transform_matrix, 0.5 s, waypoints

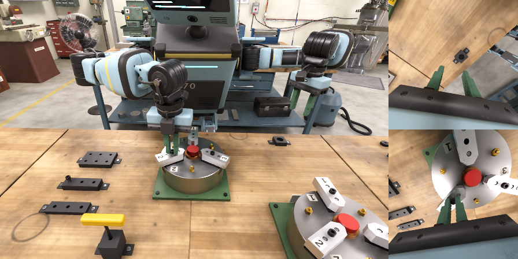R 566 -95 126, 0 0 -100, 16 99 0, 12. L 410 345 171, 0 0 -100, -90 -44 0, 44. Base. Camera 1016 -58 480, -84 5 -54, 5 100 2
right matrix: -0.987 0.161 0.002 0.566 0.161 0.987 -0.002 -0.095 -0.002 -0.002 -1.000 0.126; gripper: 0.012
left matrix: 0.442 -0.897 0.003 0.410 -0.897 -0.442 0.001 0.345 0.000 -0.003 -1.000 0.171; gripper: 0.044
base: 0.000 0.000 0.000

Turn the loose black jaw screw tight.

right matrix: -0.234 0.972 0.000 0.566 0.972 0.234 0.004 -0.094 0.004 0.001 -1.000 0.126; gripper: 0.000
